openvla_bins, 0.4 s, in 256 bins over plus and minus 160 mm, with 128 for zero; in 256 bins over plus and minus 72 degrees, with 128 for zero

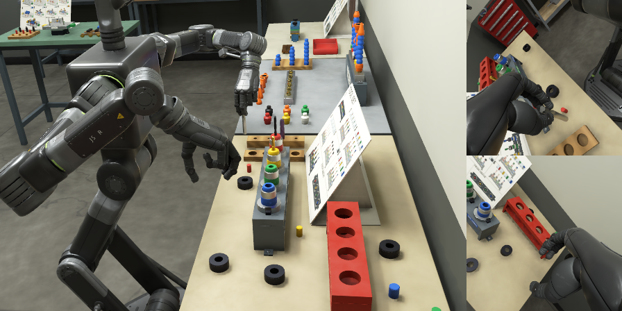R -46 36 998, 6 88 46, 98 -15 16, 48, tips 15 15 124, 24 78 125, 6 79 126, -10 41 66, -21 39 60. L 35 -148 1653, 7 88 47, 29 -46 84, 3, tips 15 -38 124, 24 -56 125, 6 -55 125, -10 -42 56, -22 -42 51. Base. Camera 832, -7 -88 -46

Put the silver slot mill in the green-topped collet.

128 128 128 128 128 128 128 128 128 128 128 128 128 128 128 128 128 128 128 128 128 128 124 146 55 128 115 121 2 128 128 128 128 128 128 128 128 128 128 128 128 128 128 128 128 128 128
